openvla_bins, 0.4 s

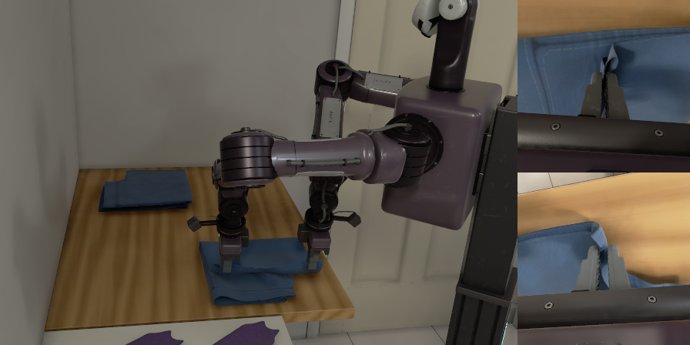R 133 228 1531, -9 84 54, 9 55 -83, 9. L -79 230 1490, -10 80 59, -9 -60 80, 4. Base. Camera 813, 6 -93 -37

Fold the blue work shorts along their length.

129 136 124 118 128 126 11 129 134 124 129 129 129 0 128 128 128
